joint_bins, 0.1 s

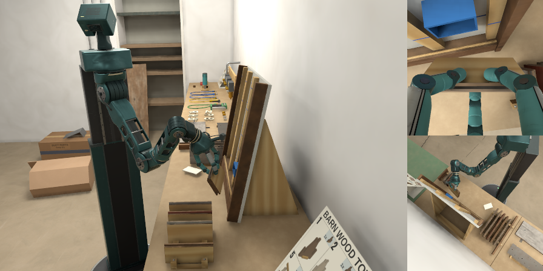R joints -22 32 110 59 -109 121, 461 292 1051, 17 33 -93, 41 -88 -24, 27, tips 0 -24 153, 21 12 153, -15 9 157. Torso joints 698. Base. Camera 1434 -212 1589, -85 41 -34, 44 90 -2

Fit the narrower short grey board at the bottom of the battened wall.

125 125 123 127 129 115 21 128 128 128 128 128 128 128 128 128 128 128 128 128
